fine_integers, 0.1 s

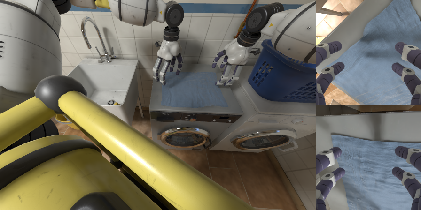R 901 24 958, 22 12 -97, -84 -48 -25, 128, tips 29 -77 234, 29 77 234, -29 76 235, -29 -77 235. L 704 331 943, 1 0 -100, 99 -16 1, 128, tips 29 77 235, 29 -77 235, -29 -77 235, -29 77 234. Camera 135 42 1395, 52 34 -78, 55 -84 0
90093,2377,95760,-25200,14666,-1961,12782,2947,-7681,23447,2948,7661,23447,-2948,7622,23461,-2948,-7666,23465,70407,33097,94256,23904,20280,180,12779,2937,7662,23451,2948,-7677,23482,-2948,-7670,23487,-2948,7661,23449

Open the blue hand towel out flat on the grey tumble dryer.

85452,439,95411,-26285,15137,-1013,12789,2947,-7702,23446,2948,7704,23446,-2948,7723,23432,-2948,-7718,23459,66979,30620,94555,20667,23622,-77,12820,2938,7629,23431,2948,-7718,23481,-2948,-7711,23486,-2948,7702,23448
